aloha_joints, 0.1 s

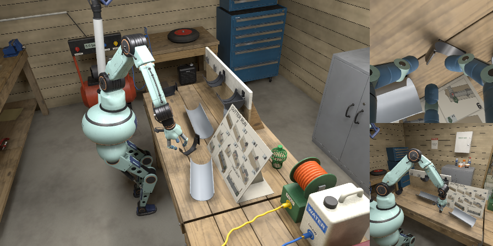R joints 65 35 106 38 41 -123, 247 -412 108, 25 13 -96, 84 46 28, 37, tips 0 -26 146, 23 13 147, -23 14 147. Torso joints 261. Base. Camera 27 -1544 1068, 18 79 -58, 96 -27 -6
[1.127, 0.616, 1.858, 0.661, 0.724, -2.148, 0.26, 0.000, -0.026, 0.146, 0.023, 0.013, 0.147, -0.023, 0.014, 0.147, 0.261, 0.000, 0.000, 0.000]

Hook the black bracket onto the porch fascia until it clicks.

[1.098, 0.667, 1.861, 0.711, 0.670, -2.182, 0.26, 0.000, -0.026, 0.147, 0.023, 0.014, 0.146, -0.023, 0.014, 0.147, 0.261, 0.000, 0.000, 0.000]
